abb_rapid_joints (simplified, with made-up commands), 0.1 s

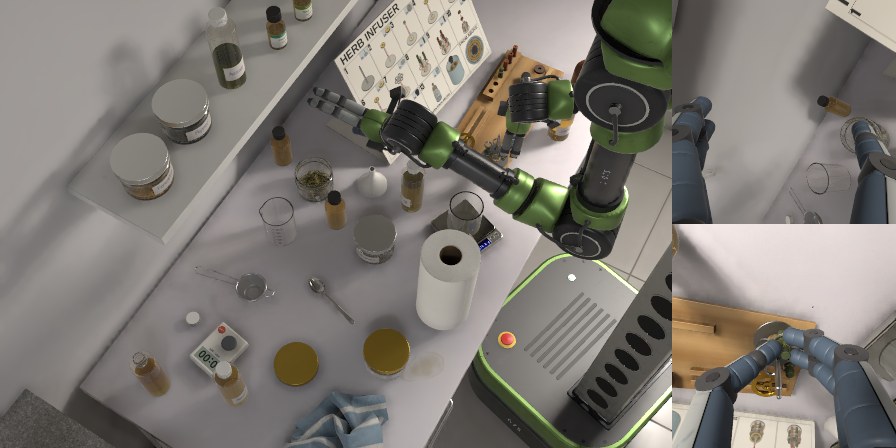R joints -50 -3 91 -35 -95 -74, 353 16 77, 0 9 -100, -56 83 8, 3, tips 0 -11 145, 12 8 146, -12 12 146. L joints 22 -10 122 21 -84 4, 550 335 305, 92 14 -36, -27 -43 -86, 126, tips 0 75 145, 12 -74 147, -12 -74 147. Torso joints 751. Base. Camera -200 951 1588, 39 -30 -87, -68 -74 -5
T_ROB_R: MoveAbsJ [-49.7,-3.0,90.7,-34.9,-94.9,-74.0], v10, fine, tool0;
T_ROB_R: g_MoveTo 3.2;
T_ROB_R: Set_thumb [0.0,-10.6,144.9];
T_ROB_R: Set_index [11.5,7.8,145.8];
T_ROB_R: Set_middle [-11.5,11.6,146.4];
T_ROB_L: MoveAbsJ [21.8,-10.4,121.6,21.1,-83.8,3.6], v10, fine, tool0;
T_ROB_L: g_MoveTo 126.1;
T_ROB_L: Set_thumb [0.0,75.2,145.4];
T_ROB_L: Set_index [11.5,-74.1,146.5];
T_ROB_L: Set_middle [-11.5,-74.1,146.5];
Set_torso [751.1];
Set_base [0.0,0.0,0.0];

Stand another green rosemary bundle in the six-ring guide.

T_ROB_R: MoveAbsJ [-49.7,-3.0,90.0,-34.9,-94.3,-73.5], v40, fine, tool0;
T_ROB_R: g_MoveTo 0.0;
T_ROB_R: Set_thumb [0.0,-9.2,143.7];
T_ROB_R: Set_index [11.5,8.2,145.6];
T_ROB_R: Set_middle [-11.5,9.5,145.5];
Set_base [0.1,-0.1,0.0];
